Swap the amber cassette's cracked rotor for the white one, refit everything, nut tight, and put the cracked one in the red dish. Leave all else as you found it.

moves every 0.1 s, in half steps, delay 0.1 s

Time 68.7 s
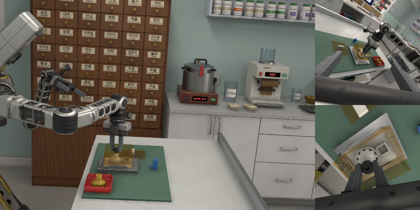C514 R466659653500600500592500461025e424611595 L411611711577524441451462421110e343663759

R498502502500610500500
R498502502500608500500
R498502502500608500500
R498502502500610500500
R500502502500610500500e500498500
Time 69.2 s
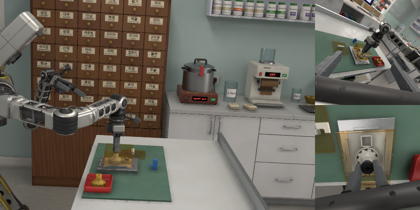C514 R466660653500600500512500401025e424612595 L411611711577524441451462421110e343663759

R500502502500610500500
R500502502500610500500
R500502502500610500500
R500502502500610500500
R500502502500608500500
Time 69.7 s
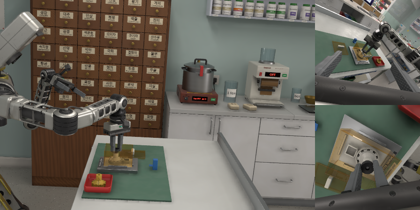C514 R466660653500600500414500448025e424612595 L411611711577524441451462421110e343663759

R500502502500604500500
R502502502500580500500
R502502502500550500500
R502502502500524500500
R502502502500508500500
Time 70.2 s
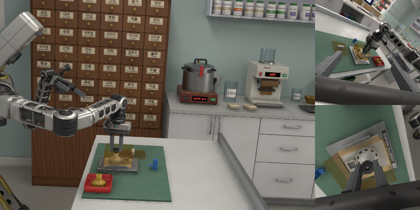C514 R466660653500600500402500518025e424613595 L411611711577524441451462421110e343663759

hold
hold
R500500500
hold
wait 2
R502502502500454500512
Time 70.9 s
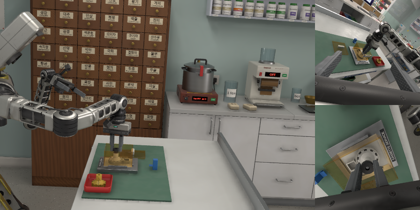C514 R466660653500600500402500520025e424613595 L411611711577524441451462421110e343663759

R502502502500406500500
R500500500500392500500
R500498500500392500500
R500500500500390500500
R500500500500390500500
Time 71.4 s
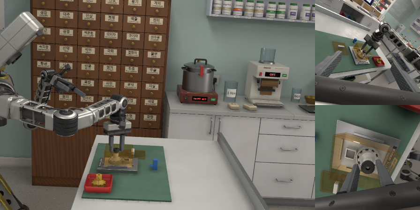C514 R466660653500600500421500439037e424613595 L411611711577524441451462421110e343663759

R500498500500390500500
R500498500500390500500
R500500500500390500500
R500502498502390500500
R500500498502392500500
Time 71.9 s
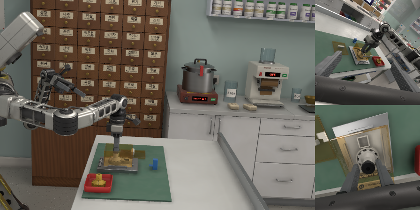C514 R466660653500600500524500403037e424612595 L411611711577524441451462421110e343663759

R498500500500392500500
R500500502500390500500
R500500500500390500500
R500500500500390500500e500488498
R500500500500390500500
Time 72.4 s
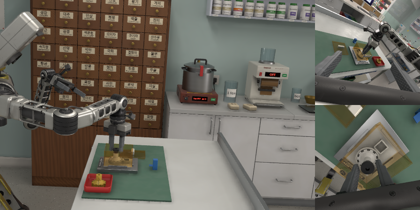C514 R466660653500600500596500472037e424611595 L411611711577524441451462421110e343663759

R500500500500390500500
R500500500500390500500
R500500500500392500500
R500500500500392500500
R500500500500390500500
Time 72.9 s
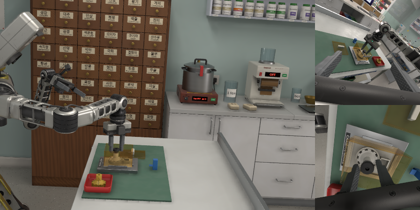C514 R466660653500600500573500568037e424610595 L411611711577524441451462421110e343663759

R500500500500390500500
R500500500500390500500
R500500500500390500500
R500500500500390500500
R500500500500396500500
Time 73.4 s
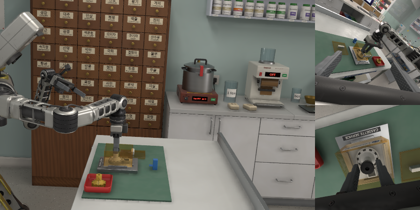C514 R466660653500600500487500599037e424610595 L411611711577524441451462421110e343663759

R500500500500420500500
R500500500500454500463
R500500500500520500500
R500500500500580500500
R500500500500604500500
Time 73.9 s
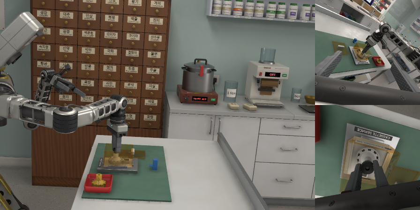C514 R466660653500600500468500595025e424610595 L411611711577524441451462421110e343663759

R500500500500610500500e500498500
R500500500500610500500
R500500500500610500500
R500500500500610500500
R500500500500610500500
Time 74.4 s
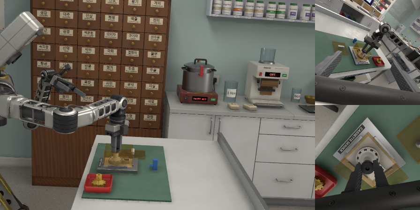C514 R466660653500600500565500576025e424610595 L411611711577524441451462421110e343663759

R500500500500610500500
R500500502500610500500
R500500502500610500500e500498500
R500500500500608500500
R500500500500608500500
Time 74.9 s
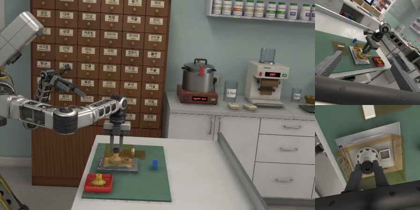C514 R466660653500600500598500482025e424611595 L411611711577524441451462421110e343663759

R500500500500610500500
R500500500500610500500
R500500502500610500500
R500500502500610500500
R500500500500610500500
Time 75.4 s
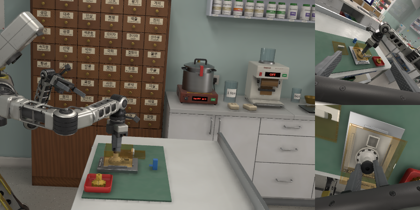C514 R466660653500600500534500406025e424612595 L411611711577524441451462421110e343663759

R500500500500610500500
R500500500500610500500e502496502
R500500500500610500500
R500500500500610500500
R500500500500610500500
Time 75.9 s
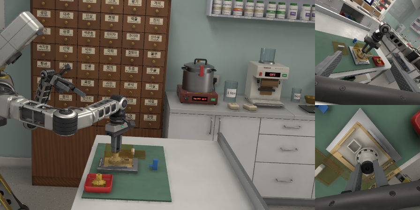C514 R466660653500600500436500424025e424612595 L411611711577524441451462421110e343663759

R500500500500610500500
R500500500500608500500
R500500500500604500500
R500500500500582500500
R500500500500554500500
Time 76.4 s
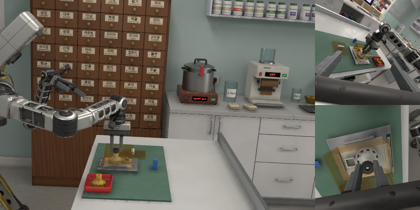C514 R466660653500600500400500508025e424614595 L411611711577524441451462421110e343663759

R500500500500526500500
R500500500500508500500
hold
hold
R500500500500454500512
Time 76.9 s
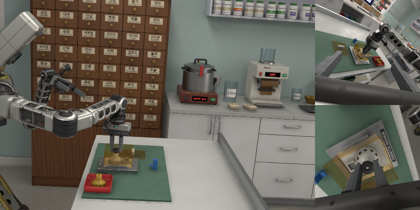C514 R466660653500600500402500520025e424614595 L411611711577524441451462421110e343663759

R500500500500408500500
R500500500500392500500
R500500500500390500500
R500500500500390500500
R500500500500390500500
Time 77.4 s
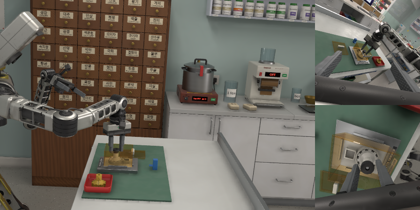C514 R466660653500600500428500430037e424613595 L411611711577524441451462421110e342663759

R500500500500390500500e500492498
R500500500500390500500
R500498500500392500500
R500500500500392500500
R500500500500390500500
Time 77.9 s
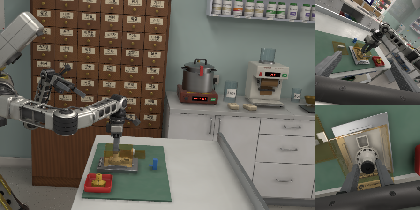C514 R466660653500600500524500403037e424612595 L411611711577524441451462421110e343663759

R500500500500390500500
R500500500500390500500
R500500500502390500500
R500500500502390500500
R500500500500390500500
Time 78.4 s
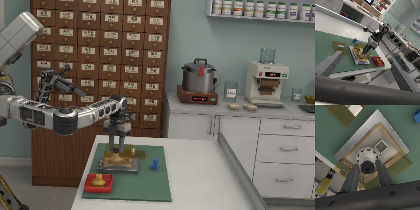C514 R466660653500600500596500472037e424612595 L411611711577524441451462421110e343663759

R500500500500390500500
R500500500500392500500e500488498
R500500500500392500500
R500500500500390500500
R500500500500390500500
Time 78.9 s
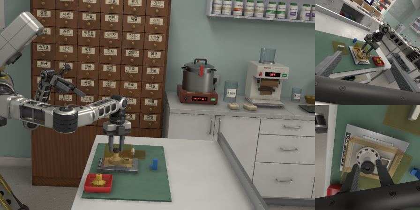C514 R466660653500600500573500569037e424610595 L411611711577524441451462421110e343663759

R500500500500390500500
R500500500500390500500
R502500500500390500500
R502500500500392500500
R500500502500396500500
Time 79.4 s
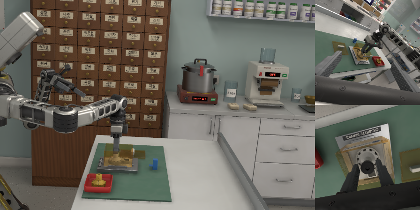C514 R466660653500600500478500597037e424610595 L411611711577524441451462421110e343663759

R500500502500418500500
R500500500500454500463
R500500500500520500500
R500500500500580500500
R500500500500606500500
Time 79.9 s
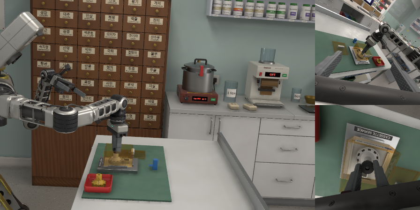C514 R466660653500600500468500595026e424610595 L411611711577524441451462421110e343663759

R498500500500610500500
R498500500500610500500
R498500502500608500500e500498500
R500500502500608500500
R500500502500610500500
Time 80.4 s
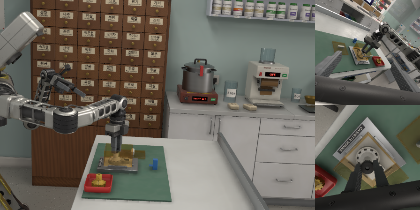C514 R466660653500600500565500576026e424610595 L411611711577524441451462421110e343663759

R500500502500610500500
R500500502502610500500
R500500502500610500500
R500500502500610500500
R500500502500610500500
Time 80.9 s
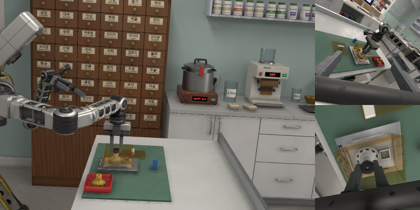C514 R466660653500600499600500492026e424611595 L411611711577524441451462421110e343663759

R500500502500610500500e500498500
R502500502500610498500
R502500502500608498500
R502500502500608500500
R502500502500610500500
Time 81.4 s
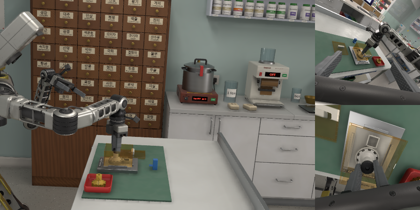C514 R466660653499600500534500406026e424612595 L411611711577524441451462421110e343663759

R502500502500610498500
R502500500500610498500
R502500500500610500500
R502500500500610500500
R502500500500610500500e502496502
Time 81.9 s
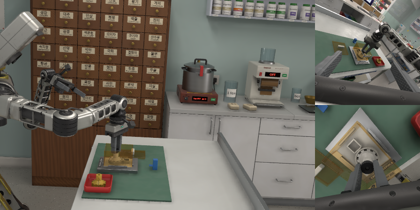C514 R466660653500600500436500423026e424613595 L411611711577524441451462421110e343663759

R502500500500610500500
R502500500500610500500
R500500500500606500500
R500500500500582500500
R500500500500552500500
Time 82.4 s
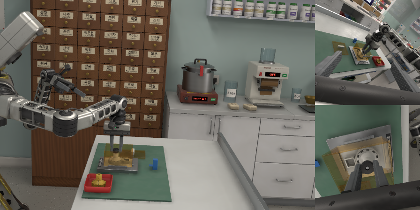C514 R466660653500600500400500508026e424614595 L411611711577524441451462421110e343663759

R500500500500526500500
hold
hold
R500500500500454500511
R500500500500408500500
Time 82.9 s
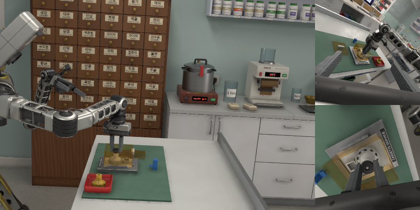C514 R466660653500600500401500515028e424614595 L411611711577524441451462421110e343663759

R500500500500392500500
R500500498500390500500
R500500498500390500500
R500500500500392500500
R500500500500392500500
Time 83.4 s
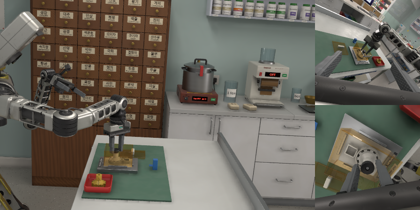C514 R466660653500600500436500423037e424613595 L411611711577524441451462421110e343663759

R500500500500390500500
R500500500500390500500
R500500500500390500500
R500500502500390500500
R500500502500390500500e500488498
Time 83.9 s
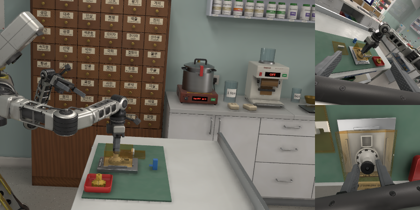C514 R466660653500600500544500410037e424612595 L411611711577524441451462421110e343663759

R500500500502390500500
R500500498502392500500
R500500500500392500500
R500500500500390500500
R500500500500390500500
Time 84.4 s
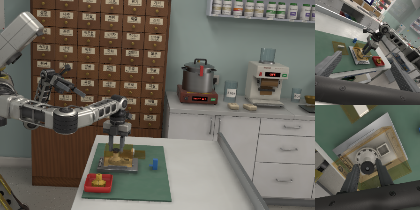C514 R466660653500600500600500492037e424611595 L411611711577524441451462421110e343663759

R500500500500390500500
R500500500500390500500
R500500500500390500500
R500500500500390500500
R500500500500392500500
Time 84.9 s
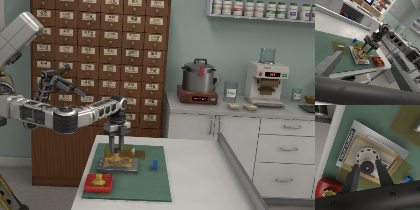C514 R466660653500600500557500582037e424610595 L411611711577524441451462421110e343663759

R500500500500392500500
R500500500500390500500
R500500500500390500500
R500500500500396500500
R500500500500418500500
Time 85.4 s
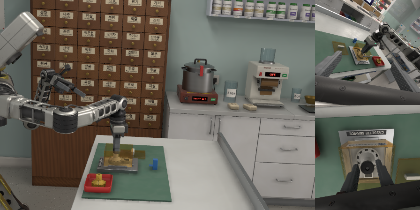C514 R466660653500600500468500595037e424610595 L411611711577524441451462421110e343663759

R500500500500454500463
R500500500500520500500
R500500500500580500500e502494502
R500500500500606500500
R500500500500610500500
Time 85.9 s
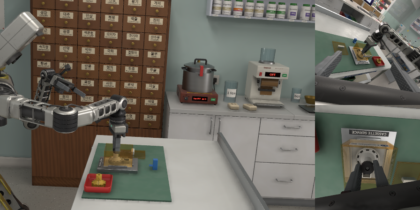C514 R466660653500600500488500599026e424610594 L411611711577524441451462421110e343663759

R500500500500608500500
R500500500500608500500
R500500500500610500500
R500500500500610500500
R500500500500610500500
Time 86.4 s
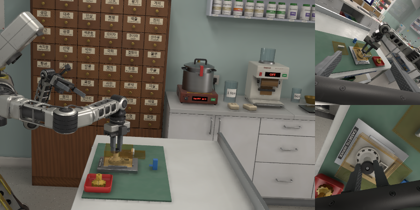C514 R466660653500600500579500561026e424611595 L411611711577524441451462421110e343663759

R500500500500610500500
R500500500500610500500
R500500500500610500500
R500500500500610500500e502496502
R500500500500610500500
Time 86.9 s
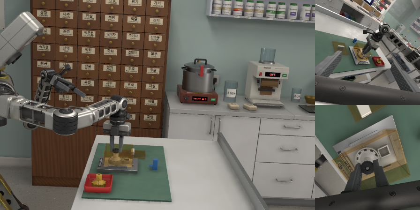C514 R466661653500600500592500462026e424611595 L411611711577524441451462421110e343663759

R500500500500610500500
R500500500500604500500
R500500500500582500500
R500500500500556500500
R500500500500530500500
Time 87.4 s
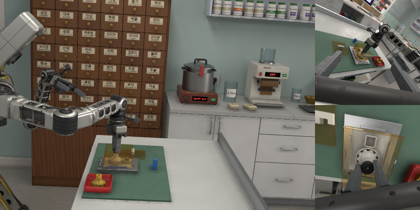C514 R466661653500600500534500406026e424612595 L411611711577524441451462421110e343663759

hold
hold
R500500500500522500500
R500500500500546500500
R500500500500554500500
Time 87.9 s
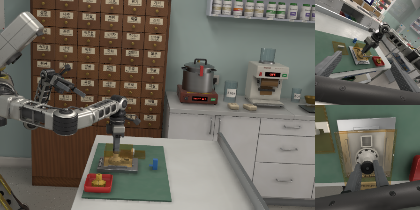C514 R466661653500600500513500401026e424612595 L411611711577524441451462421110e343663759

R500500500500554500500
R500500500500556500500
R500500500500556500500
R500500500500556500500
R500500500500556500500
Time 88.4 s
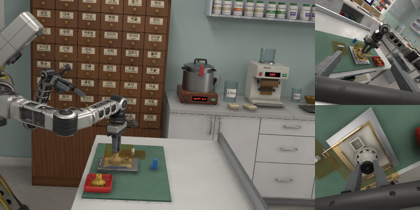C514 R466661653500600500462500407026e424613595 L411611711577524441451462421110e343663759

R500500500500556500500
R500500500500556500500
R500500500500544500500
R500500500500528500500
R500500500500520500500
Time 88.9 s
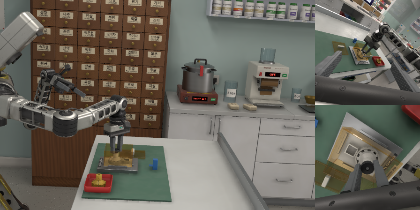C514 R466661653500600500430500429027e424613595 L411611711577524441451462421110e343663759

R500500500500520500500
R500500500500520500500
R500500500500522500500
R500500500500534500500
R500500500500546500500e500492498
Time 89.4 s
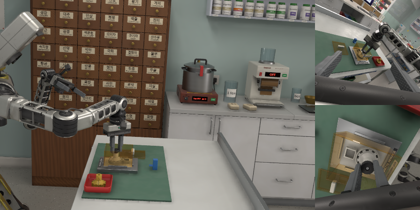C514 R466661653500600500414500448026e424614595 L411611711577524441451462421110e343663759

R500500500500554500500
R502500498500558500500
R500500500500478500500
hold
hold
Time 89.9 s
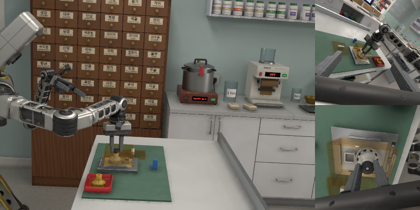C514 R466661653500600500410500457026e424613595 L411611711577524441451462421110e343663759

hold
hold
R500500502500514500500
R500500502500528500500
R500500502500534500500
R500500500500494500500
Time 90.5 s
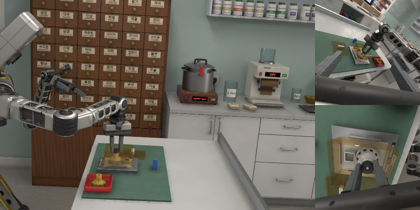C514 R466661654500600500406500466026e424613595 L411611711577524441451462421110e343663759

hold
hold
hold
hold
R500500500500498500516
hold
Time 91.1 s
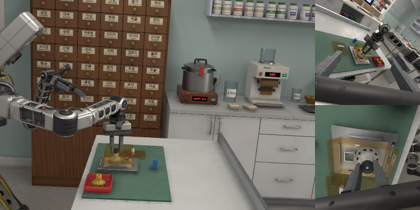C514 R466661654500600500408500461028e424613595 L411611711577524441451462421110e343663759

hold
hold
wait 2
R500474498498494498500
R504450498496486494500
R520452499494478492500
